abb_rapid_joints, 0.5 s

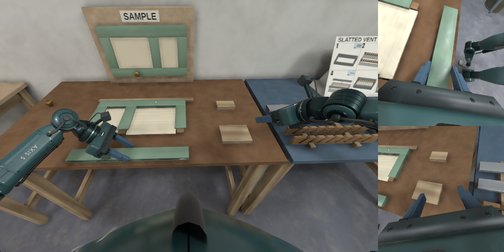R joints 99 74 -112 115 -112 35 27, 521 -283 130, 64 31 -70, 43 -90 -1, 79. L joints 26 49 -27 95 -87 81 -67, 444 222 28, 1 -67 -74, -100 -3 1, 50. Torso joints 358. Base. Head 0 45. Camera 111 0 489, 71 0 -70, 0 -100 0
T_ROB_R: MoveAbsJ [99.2,74.2,-111.5,114.9,-112.0,34.5,26.9], vmax, fine, tool0;
T_ROB_R: g_MoveTo 78.6;
T_ROB_L: MoveAbsJ [26.0,49.1,-26.9,95.4,-87.0,81.1,-67.0], vmax, fine, tool0;
T_ROB_L: g_MoveTo 49.8;
Set_torso [358.0];
Set_base [0.0,0.0,0.0];
Set_head [-0.1,44.7];

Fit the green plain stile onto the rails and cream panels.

T_ROB_L: MoveAbsJ [27.5,51.3,-25.1,99.9,-85.9,81.5,-60.2], vmax, fine, tool0;
T_ROB_L: g_MoveTo 38.6;
